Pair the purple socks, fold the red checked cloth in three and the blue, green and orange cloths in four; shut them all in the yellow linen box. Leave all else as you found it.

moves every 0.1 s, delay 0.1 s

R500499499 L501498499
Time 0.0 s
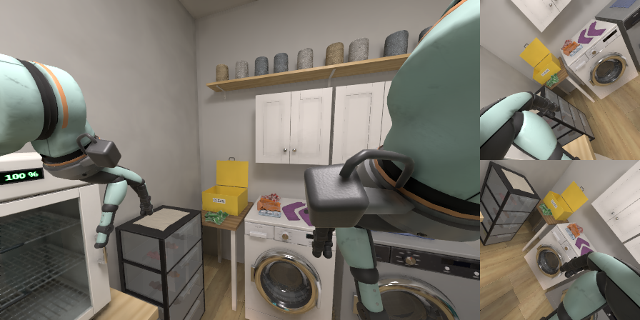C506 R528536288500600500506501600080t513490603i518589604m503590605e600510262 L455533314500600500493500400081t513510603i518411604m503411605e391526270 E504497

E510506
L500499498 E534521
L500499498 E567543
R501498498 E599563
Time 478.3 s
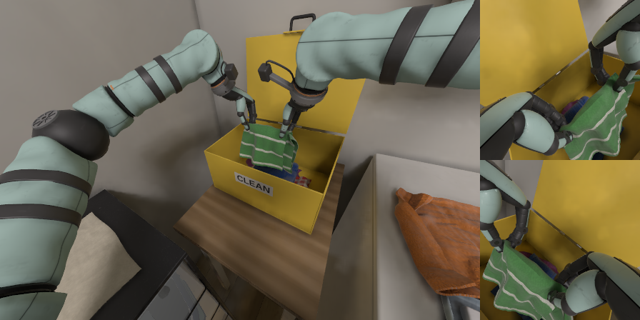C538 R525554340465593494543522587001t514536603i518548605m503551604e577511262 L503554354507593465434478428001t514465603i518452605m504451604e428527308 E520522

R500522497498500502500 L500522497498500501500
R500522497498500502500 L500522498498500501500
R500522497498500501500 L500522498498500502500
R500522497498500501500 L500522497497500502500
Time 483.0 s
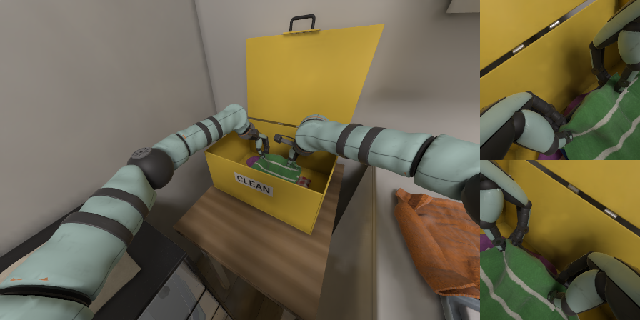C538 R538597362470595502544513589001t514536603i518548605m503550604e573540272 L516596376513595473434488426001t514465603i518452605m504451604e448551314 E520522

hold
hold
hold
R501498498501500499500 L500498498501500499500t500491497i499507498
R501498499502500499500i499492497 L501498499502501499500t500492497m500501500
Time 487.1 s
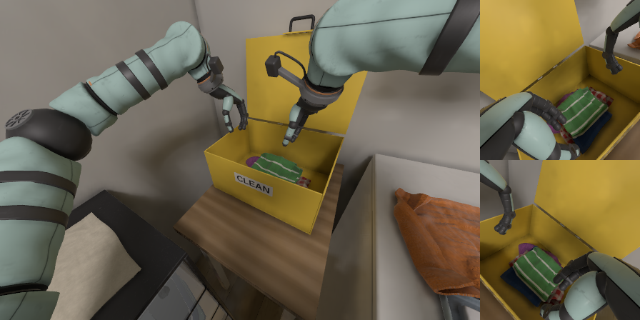C538 R525550330462592490542527587032t513517604i518562606m503562605e582507257 L495550350505592461435473429032t513483605i518438605m504439605e422525306 E520522

E422503
E392504
R501498498 E374505
E370505
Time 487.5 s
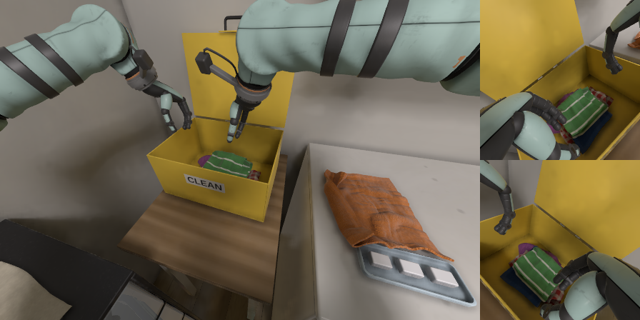C540 R490549332467592478512527596032t513517604i518562606m503562605e568506282 L455549341517592465462473412032t513483605i518438605m504439605e401524276 E500523

E381505
E407504
E442502
hold
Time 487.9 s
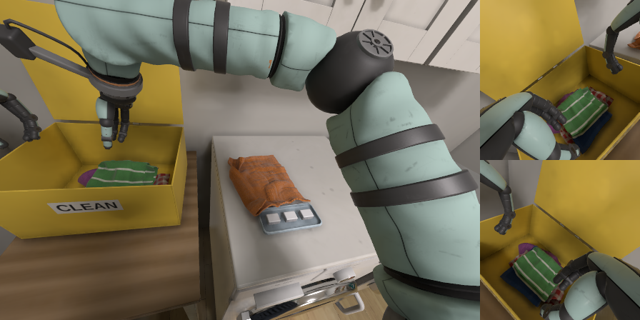C539 R443549315481592466467527590032t513517604i518562606m503562605e535506306 L407549307531592476506473404032t513483605i518438605m504439605e389524224 E472524

hold
hold
hold
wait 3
B496493495
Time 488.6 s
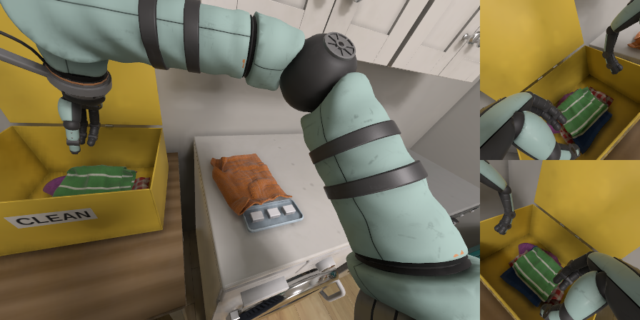C538 R437549311483592465461527588032t513517604i518562606m503562605e530506308 L403549301533592478512473404032t513483605i518438605m504439605e389524217 E468524

B490479485
B484467476
B481462473
B482464475
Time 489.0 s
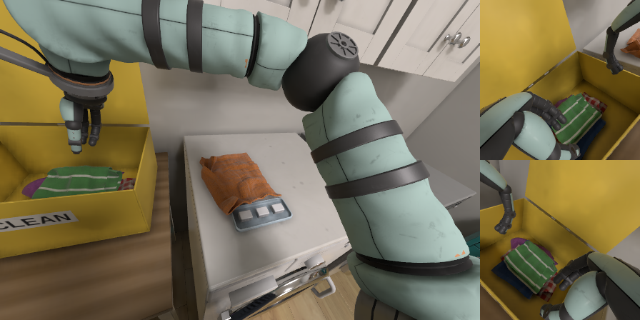C538 R439550311484592465461527588032t513517604i518562606m503562605e534506308 L404550301533592478512473404032t513483605i518438605m504439605e392524218 E468524

B486473481
B493487490
B497490493
B496478488
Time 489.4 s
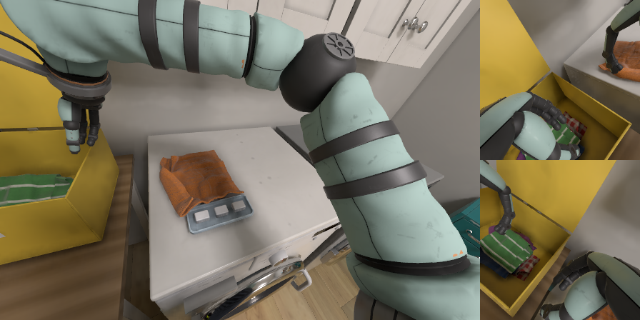C539 R436549311482592464461527588032t513517604i518562606m503562605e526506307 L402548301532592478512473405032t513483605i518438605m504439605e386524217 E468524

B493463480
B491454474
B490453473
B491459478
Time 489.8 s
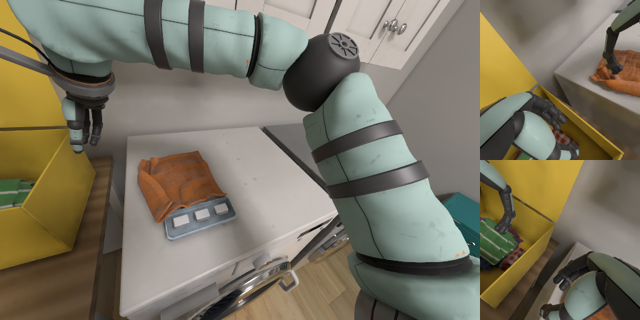C538 R439549312483592465461527588032t513517604i518562606m503562605e533506308 L404549302533592478512473404032t513483605i518438605m504439605e391523218 E468524

B494473485
B498489494
B500492499
B501482501
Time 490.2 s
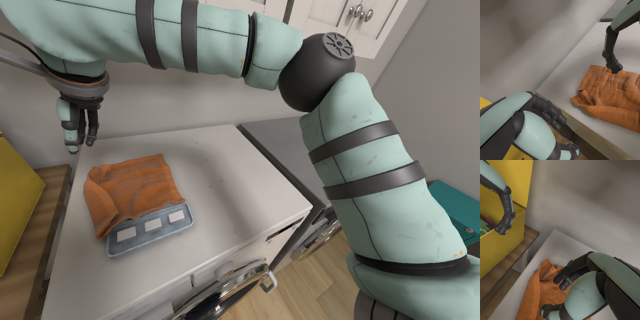C539 R436549311482592464461527588032t513517604i518562606m503562605e527506307 L401549301532592478512473405032t513483605i518438605m504439605e386524216 E468524

B501468501
B501456500
B501447500
B501442501
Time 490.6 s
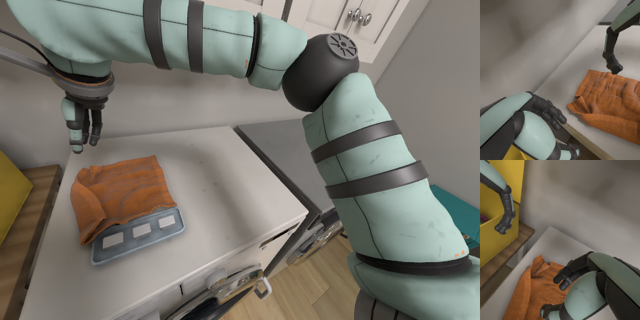C538 R439549312483592465461527588032t513517604i518562606m503562605e533506309 L404549302533592478512473404032t513483605i518438605m504439605e391524219 E468524

B501440501
B501440500
B501442500
B501448501
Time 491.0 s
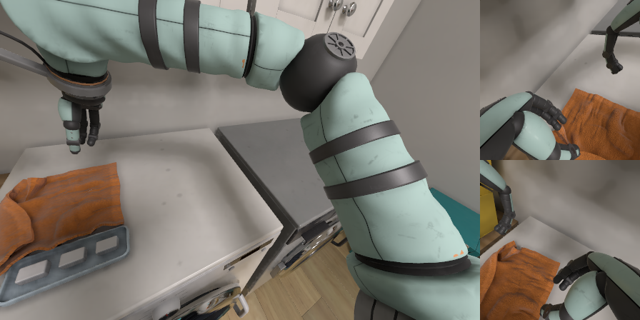C538 R437549311483592465461527588032t513517604i518562606m503562605e530506308 L403549301533592478512473404032t513483605i518438605m504439605e389524217 E468524

B501457500
B501468500
B501480500
hold
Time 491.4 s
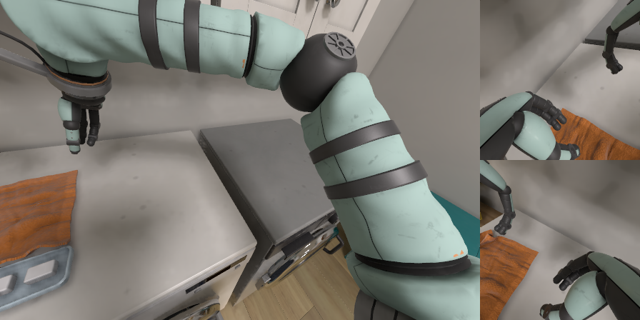C539 R437549311482592464461527588032t513517604i518562606m503562605e528506307 L402549301532592478512473405032t513483605i518438605m504439605e387524216 E468524

hold
hold
hold
hold
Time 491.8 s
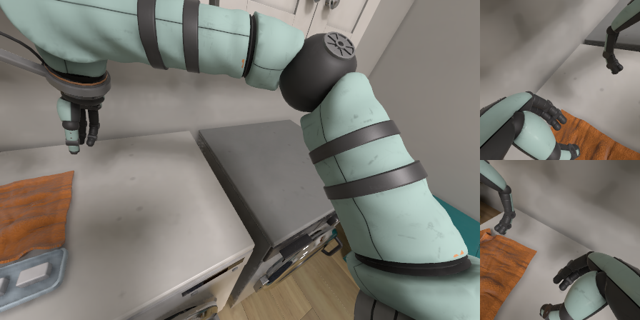C538 R437549311483592465461527588032t513517604i518562606m503562605e530506308 L403549301533592478512473404032t513483605i518438605m504439605e390524217 E468524

hold
hold
hold
hold
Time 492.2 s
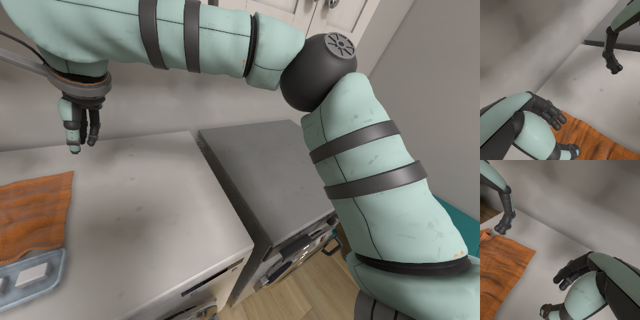C538 R437549311483592465461527588032t513517604i518562606m503562605e530506307 L403549301533592478512473404032t513483605i518438605m504439605e389524217 E468524

hold
E503500
E521500
E552500
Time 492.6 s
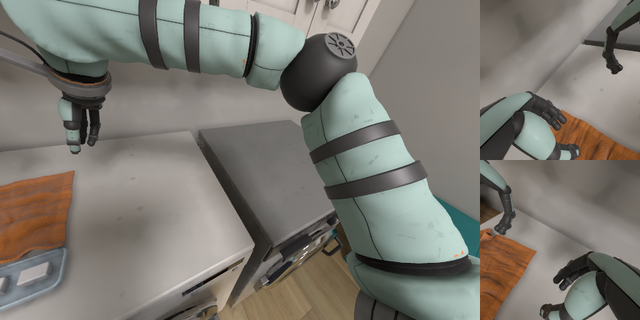C538 R438549311483592465462527588032t513517604i518562606m503562605e530506308 L403549301533592478512473404032t513483605i518438605m504439605e389524218 E468524

E585500
E607500
E612500
E598500
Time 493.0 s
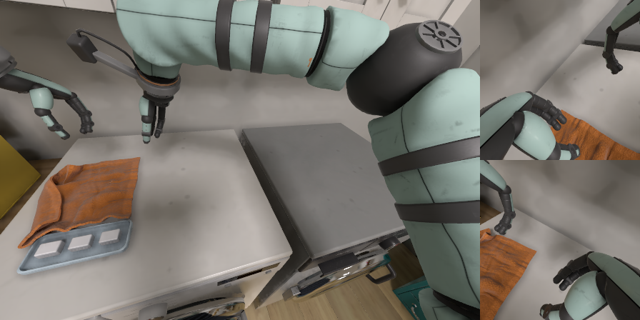C541 R465549326473592471489527596032t513517604i518562606m503562605e552505296 L429549327525592470484473405032t513483605i518438605m504439605e391523250 E485524

E567500
hold
hold
hold
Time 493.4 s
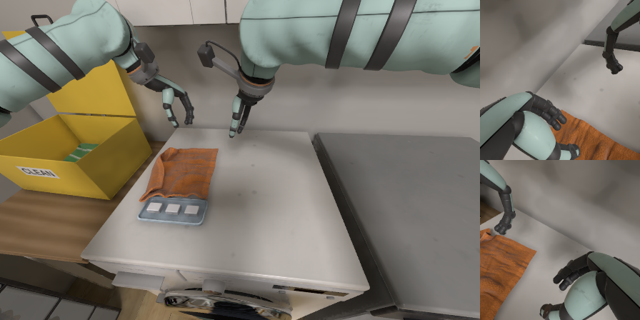C542 R500549333465592481520527594032t513517604i518562606m503562605e573505276 L465549345514592463454473415032t513483605i518438605m504439605e406523285 E505524

hold
hold
hold
R497502497502494498500t500499500m500501500 L501501501503504501500t500501500i500499500m500499500
R494505495504487496500t500498500i500502500m500502500 L501504503506509503500t500502500i500498500m500498500
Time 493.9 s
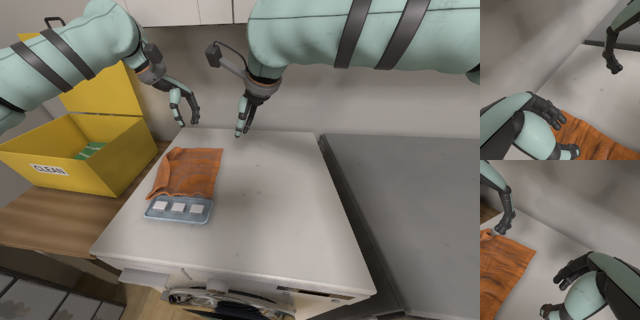C541 R501549333465592482522527594032t513517604i518562606m503562605e573505275 L467549346513592463453473416032t513483605i518438605m504439605e406523286 E506524

R493505495504485495500 L500506504508511503500
R493505495504485495500t500498500i500502500m500502500 L500506504508511503500t500502500i500498500m500498500
R492506495505485495500 L500506504507510503500
R492506494505485495500t500498500i500501500m500502500 L501506504507510503500t500502500i500498500m500498500
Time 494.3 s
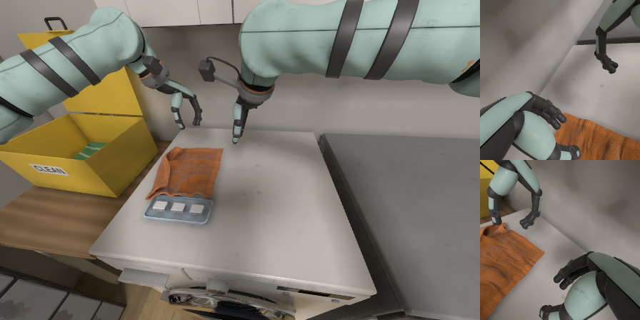C542 R498552331476595481503520598035t513516604i518564606m503564605e573508277 L467552348504596472441479422035t512484605i518437605m504437605e407526287 E506524

R493505494504485495500i500501500m500501500 L501506504508510503500i500499500
R493505495504485495500t500498500i500502500m500502500 L501505504508510503500t500502500i500498500m500498500
R493506495504485495500m500501500 L500505504507510503500
R493506494504485495500t500498500i500502500m500502500 L500505504507511504500t500502500i500498500m500498500
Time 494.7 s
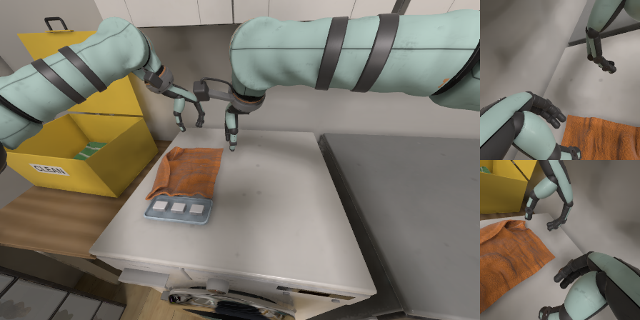C541 R495555330488598483481514597038t512514604i518565606m503565605e571511278 L467555351496598483431485430039t512486604i518435605m504435605e407529288 E506524

R493506494504485495500 L500506503507511504500
R493506495504485495500t500498500i500502500m500502500 L500506503507510503500t500502500i500498500m500498500
R492505494505485495500 L501505504508510503500i500499500
R493506494505485495500t500498500i500502500 L500506504508510503500t500502500i500498500m500498500
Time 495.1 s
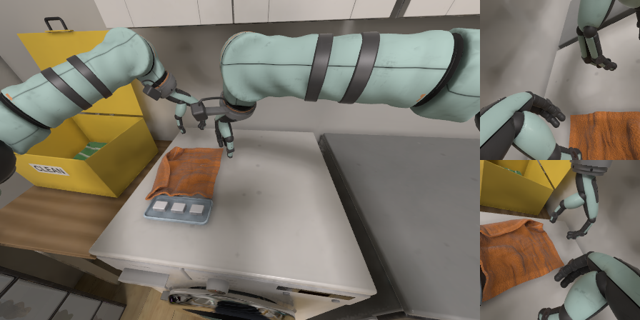C541 R492558328499599488460511591042t512512604i518567606m503567605e570514280 L466558353490599494421488440042t512488604i518433605m504433605e406532289 E506524

R493506494504485496500m500501500 L500506504507510503500m500499500
R493506494504486496500t501498500i500502500m500502500 L500506504507510503500t501502500i500498500m500498500
R493506495504486495500 L501506503507511503500m500499500
R493506494504485495500 L500506503507511503500
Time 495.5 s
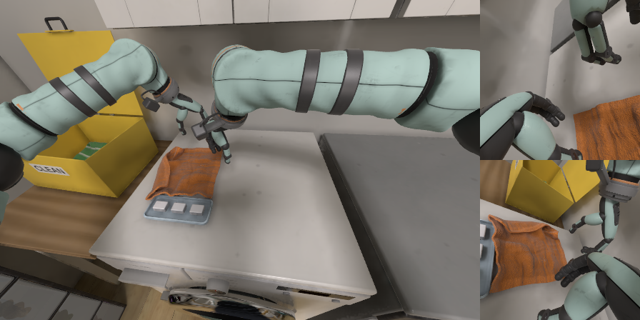C541 R489562326509600496441508581045t512510604i518569606m503569605e568517282 L466562356485599508413491452046t512490605i518431605m504431605e406535289 E506524

R491508495503485498500t500499500 L502508505505510501500t500501500
R490510497501485501500 L504510506503511499500
R490510499500485503500 L505510507502511498500
R490511498500485503500 L506511507502511497500
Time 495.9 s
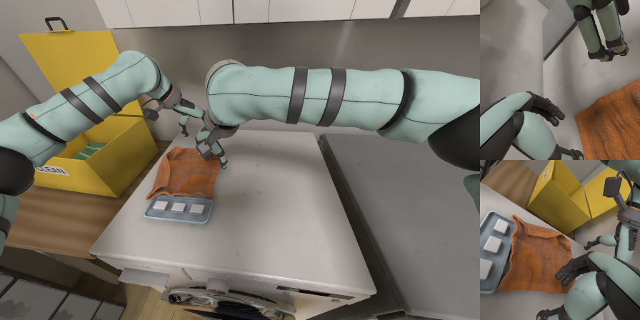C541 R484566325512599503425508565048t513509604i518570606m503570605e567522284 L466566360486597518406492467048t513491605i518430605m504431605e407539291 E506524

R489511497501485503500 L505510506502511497500
R489510498501485503500 L505510506502511498500
R489510498500485503500 L505510506503511498500
R490511498500485503500 L505511507503512498500
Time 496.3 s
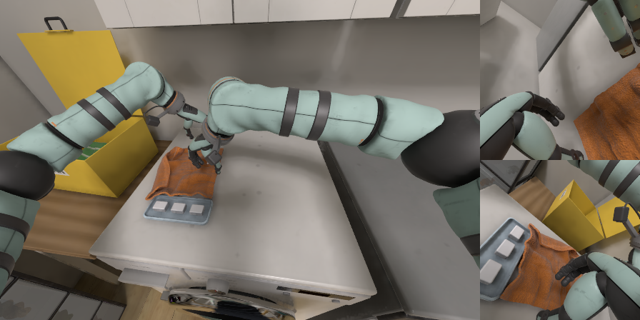C542 R479571325507600505411504546048t513509604i518570606m503570605e566531287 L468571363493597522401497483048t513491605i518430605m504431605e410545293 E506524

R489511497500485503500 L505511507502512498500
R489510498501486502500 L505511506502511498500
R489511498501486502500 L505510506502511498500
R490511497500486503500 L505510506502510498500
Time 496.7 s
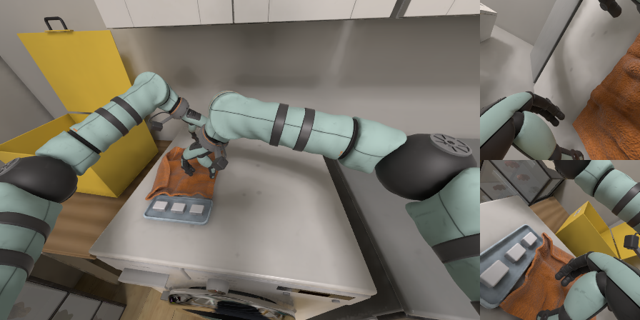C542 R474577325502600507403500525048t513509604i518570606m503570605e562540288 L471577367501597526400501501048t513491605i518430605m504431605e415549295 E506524

R494511498500491502500 L504511503501506499500
R498512499 L503512499
R499513498 L502512498
R499512498 L502511498
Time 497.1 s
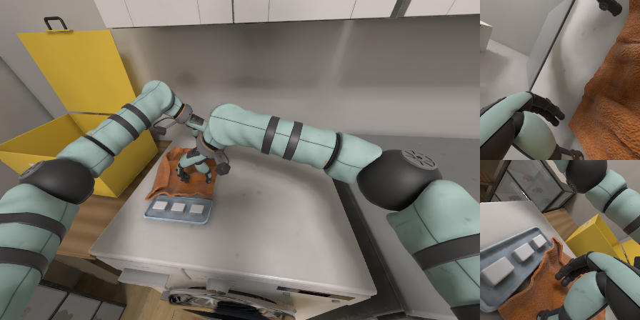C542 R470582324499600507401498511048t513509604i518570606m503570605e559546288 L472583369506596527401503511048t513491605i518430605m504431605e419553296 E506524

R500507499 L502507498
hold
hold
hold
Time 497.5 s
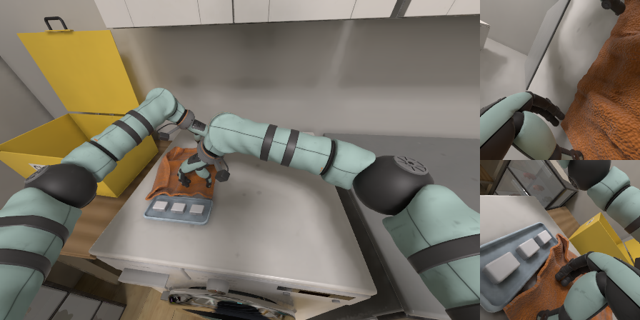C542 R470586324499600507401498511048t513509604i518570606m503570605e559549288 L473586369505596527401502511048t513491605i518430605m504431605e419555296 E506524

hold
hold
R502498499e499498500
hold
hold
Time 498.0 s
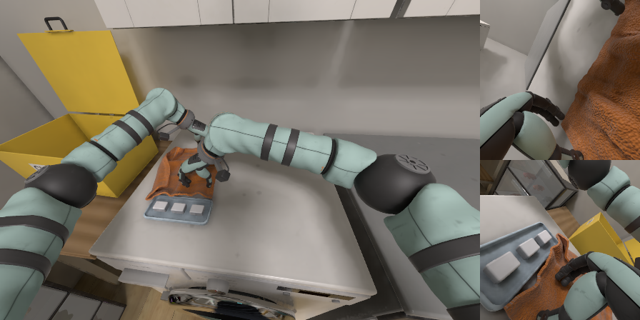C541 R470586324499600507401498511048t513509604i518570606m503570605e559548288 L473587369505596527401502511048t513491605i518430605m504431605e419555296 E506524

hold
hold
R501501499 L500501499
R501506499 L501506499
R501510499 L501509499
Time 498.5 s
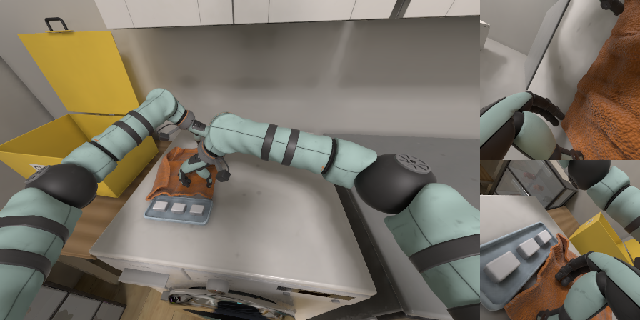C541 R470587325499600507401498511048t513509604i518570606m503570605e559548289 L473587369505596527401502511048t513491605i518430605m504431605e419555296 E506524

R501508498 L501510499
R501502498 L501508499
L500505499
hold
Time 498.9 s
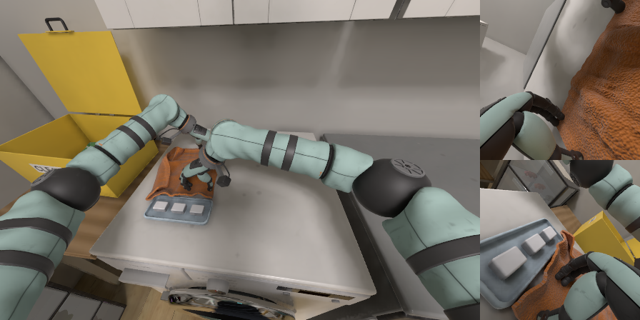C541 R470590325499600507401498511048t513509604i518570606m503570605e559550289 L473591369506596527401503511048t512491604i517431605m504431605e419558297 E506524

R501501500 L500503500
R501502500
R500502500 Lt502500500
R500502500 L500502499
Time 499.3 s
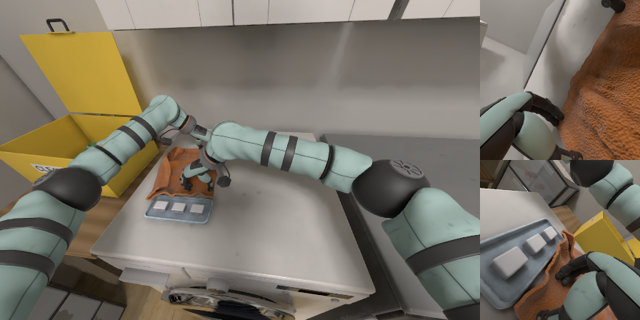C541 R470591325499600507401498511048t513509604i518570606m503570605e559551289 L473591370505596527401502511048t512491604i517431605m504431605e420558297 E506524

R501502500 Li501500501
Rt500504500i500498500m500499500 Lt502496500i501502500m500501500
Rt500511499i500494499m500496499 Lt502489500i500507500m500504500
Rt501517498i500489499m500494499 Lt502482498i500511499m500506499
Rt501517498i500488499m500494499 Lt502483498i500512499m500506499
Rt501512498i500491499m500494499 Lt502487498i500510499m500506499
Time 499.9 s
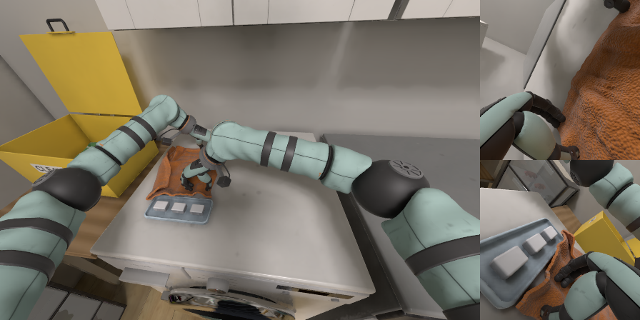C541 R470591325499600507401498511032t513519603i518563605m503566605e559551289 L473591370506596527401503511032t512481604i517437605m504435605e419558297 E506524

Rt500504500m500495500 L500501499t501495500m500505500
Rt500499501i500498500 Lt500500501i501503500
R501502500t500497502 L500501499t500503501i501501500m500503500
Rt500496502i500500501
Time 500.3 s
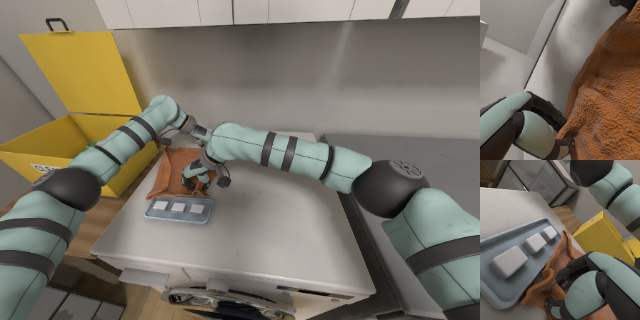C541 R470591325498600507401498511020t513526603i518557604m503560604e559551289 L473591370506596527401503511018t513473603i517444604m504441604e419558297 E506524

Rm500499501 L500502499t500504501i500500501
Rt500496501i500501501 Li500499501m500500501
Rt500493501i500504501m500502501 Lt500507501i500496501m500497501
Rt500490501i500506501m500504500 L500502500t500510501i500492501m500495501
Rt500489501i500507501m500505500 Lt500510501i500492501m500494500
Rt500490501i500508501 Lt501510501i501491501m500496500
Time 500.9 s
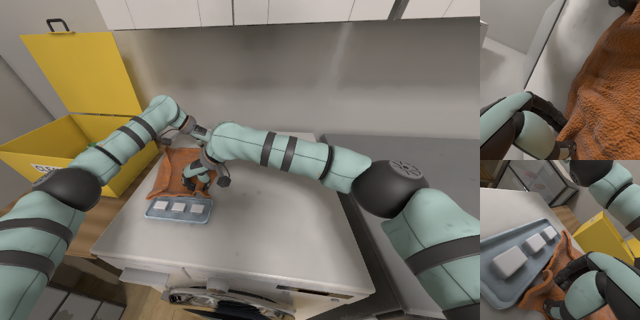C541 R470591325498600507401498511024t513523604i518558605m503561605e559551289 L473591370506596527401503511024t512478604i517443605m504439605e420558297 E506524

Rt500491500i500507500m500503500 Lt502508501i501492501
Rt500492500i500507500 Lt502507500i501493500
Rt500492500m501502500 Li501494500
Rt501499500i500502500m500501500 Lt502502500i501498500m500502500
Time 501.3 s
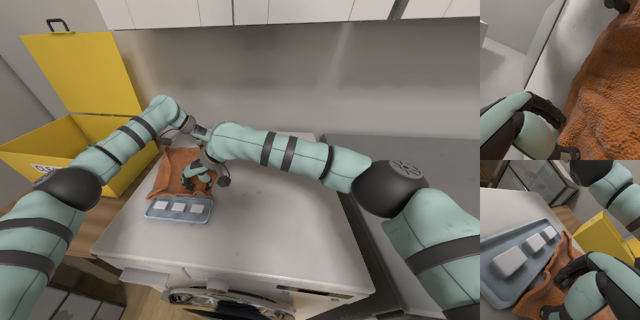C541 R470591325499600507401498511037t512515604i517564605m503565605e559551289 L473591370506596527401503511038t512486604i517436605m504436605e420558297 E506524

R501502499t501508500i500495500m500497500 Lt502495500i500503500
Rt502516498i500490499m500495499 Lt502487499i500508499m500504499
Rt502519497i500487498m500494499 Lt502480496i500512498m500505498
Rt502516497i500489498m500494499 Lt502482496i500512498
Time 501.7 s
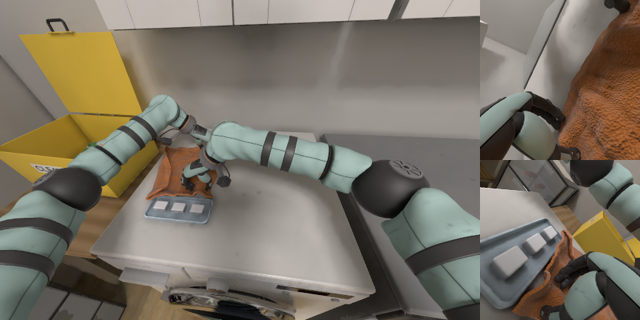C541 R470591325499600507401498511031t512519604i517562605m503563605e559551289 L473591370506596527401503511034t512484604i518436605m504438605e420558297 E506524

R501502500t501509498m500495499 Lt502488497i500509499m500504499
Ri500495500m500495500 Lt501493499i500506500m500504500
Rt499499501i500499501m500498501 L500502499t500497500
R501502499m500498501 L500502499t500497500i500504499m500504500
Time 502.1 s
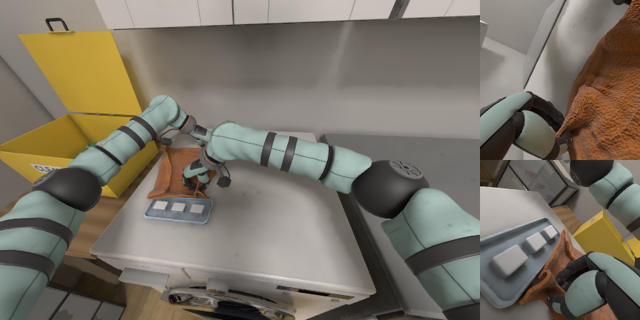C541 R470591325498600507401498511008t514533601i517552603m503557604e559551289 L473591370506596527401503511009t514467601i517447603m504443603e420558297 E506524

Rt499497502 Lt500499501i500503500
hold
Rt500497501 Lt500501501i500501501m500501501
Rt500501500i500498500m500498500 L500503500t500498499i500503499m500502500
Rt500502500 Lt500499500i500503500
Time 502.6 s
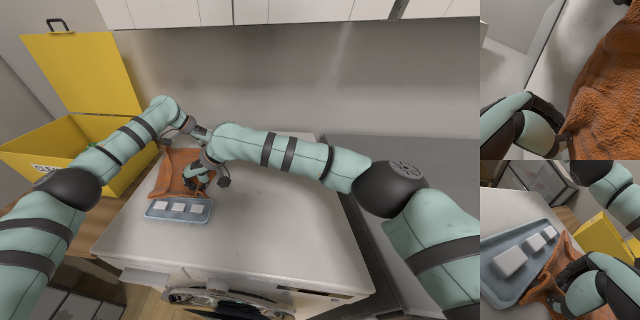C541 R470591325498600507401498511009t513532603i517551604m503555605e559551289 L473591370506596527401503511006t514467602i517449604m504447604e420558297 E506524

Rt501507498i500495499m500496499 Lt500494498i500506498m500503499
Rt501510496i500493498m500495498 Lt501491497i500507498m500504499
Rt501510496i500492498 Li500508498
Rm500496499 Lt501491497
L499502499m500503500
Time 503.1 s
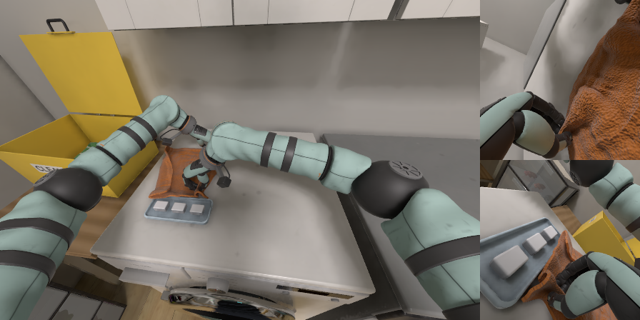C541 R470591325498600507401498511004t513534602i517549604m503552603e559551289 L473591370506596527401503511003t514465602i517450604m504450604e420558297 E506524

R501502500t501510497 Li500508497m500503499
Rt501510496 L500503500t501490496i500509497m500504499
Ri500492497m500497499
Rt501511496m500496499
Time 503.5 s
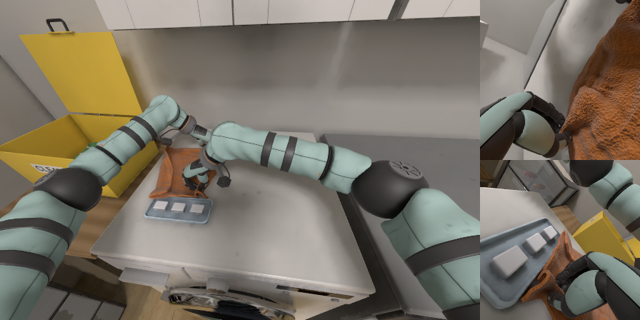C541 R470591325498600507401498511003t514534602i518549604m503550604e559551289 L473591370506596527401503511002t514465602i518450604m504451604e420558297 E506524

hold
Ri499492498
L499504500
hold
Ri500491497
Rm501496499
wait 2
R501499500t501512495 L500500500
R501495500i499491497 L500496500
R502492500 L501493500i499509497
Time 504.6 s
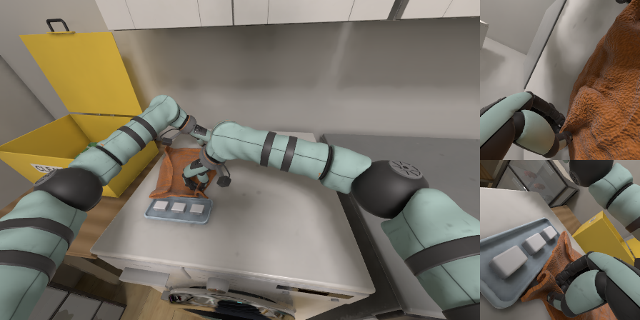C541 R470591325498600507401498511003t514534603i518549604m504550604e559551289 L473591370506596527401503511002t514465602i518450604m504451604e420558297 E506524

R502489499 L501490498
R501488498 L502488497t501489496m500503499
R501488498t501513495 L502488498
R504487499 L504487498502500501500i500509497m500504499
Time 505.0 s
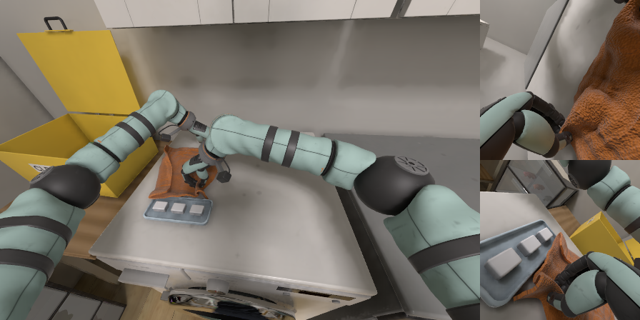C542 R470587325499600507401498511003t513534603i517549604m504549604e559548288 L473587370505596527401502511002t513465602i517451604m503451604e420556296 E506524

R506486499500500499500 L506486498503500501500i500510497
R506485498i500490496m500496498 L506485498503500501500
R506483498500500499500 L506484498503500501500t501488495
R507483498500500498500 L507483497503500501500i499510496m500504498
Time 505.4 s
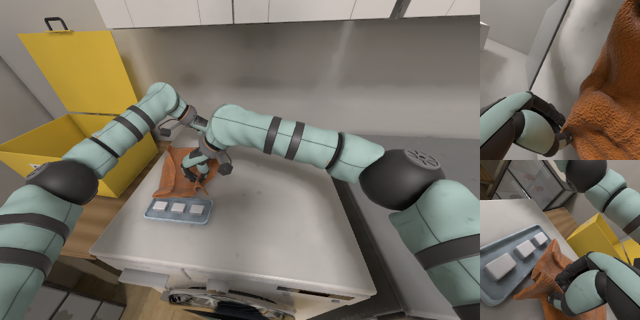C541 R472581325500600507401499511002t514534603i517549605m504549604e560545288 L475582370504595530401501511002t514466603i518451605m503452604e420553297 E506524

R507484498 L508483497504500501500
R512482496500500501500 L512482495505500501500
R517480494 L517481493506500501500
R520479493500500502500 L521480493506501502500
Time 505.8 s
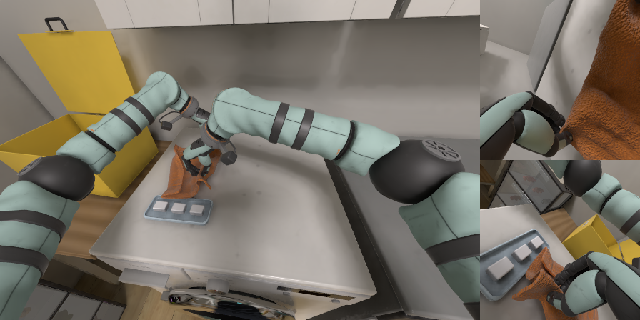C541 R476574324501600507401500511002t514534603i518549605m504549604e563541288 L478575369503593536401499511001t513466603i517451605m503452604e420550297 E506524

R520480493500500502500 L520479493506501502500
R519480493500500502500 L520479492507500501500
R518479493500500502500 L519480492507500501500
R519479494500500502500 L519480492506500501500
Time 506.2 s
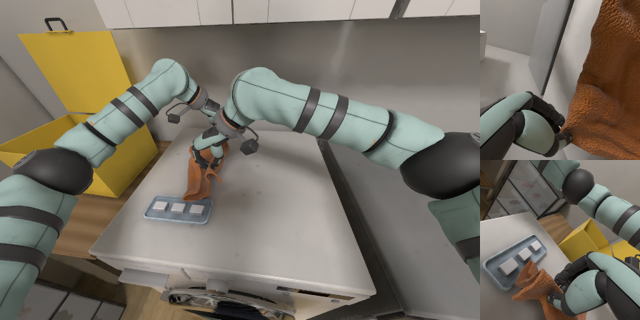C541 R483566322498600508401497511002t514534603i518549605m504549604e572537287 L487566367501589545401495511001t513466603i517451605m503452604e421546297 E506524

R519479493500500502500 L520480492506501501500
R518480490500499502500 L519480490505501501500
R516480488 L517480488503500501500
R515481487500500501500 L516480487503500501500
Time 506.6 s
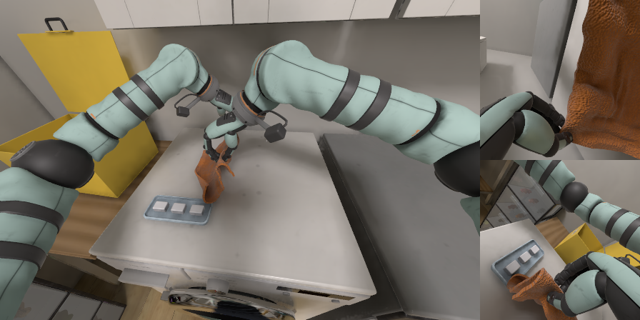C541 R491557319494599508401493511002t514534603i518549605m504549604e580534284 L495558364500585552401492512001t513466603i517451605m503452604e424542298 E506524

R515480487 L515481487502500501500e509487501
R515480487500500501500 L516481487502500501500e510486501
R516481487500500501500 L516481486503501501500
R516481487500500501500e515491491 L516481486
